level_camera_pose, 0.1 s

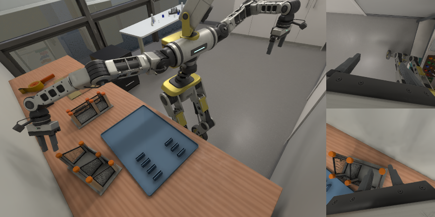R -581 542 363, -2 87 -50, -100 0 3, 42. L 600 481 900, 0 100 0, -81 0 -59, 110. Base. Camera 1551, -9 70 71, 99 13 0
R355636341498587450400500503042 L650620475500600500419500441110 B500500500

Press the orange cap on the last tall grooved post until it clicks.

R355627341498587450400500503042
